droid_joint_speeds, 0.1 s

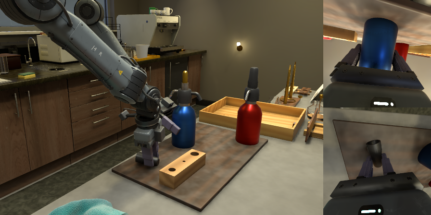R joints -13 14 -38 73 -9 -43 75, 209 -96 36, 8 17 -98, 44 87 19, 29. L joints -13 -2 -2 51 -32 14 -31, 329 57 82, 69 -55 -47, 63 78 0, 86. Torso joints 748. Base. Camera 181 -857 432, 7 95 -29, 100 -8 0

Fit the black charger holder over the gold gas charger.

[-0.13, 0.09, 0.06, 0.37, -0.05, -0.22, 0.04, 0.99, 0.00, 0.00, 0.00, 0.00, 0.00, 0.00, 0.00, 0.17, 0.000, 0.000, 0.000, 0.00]
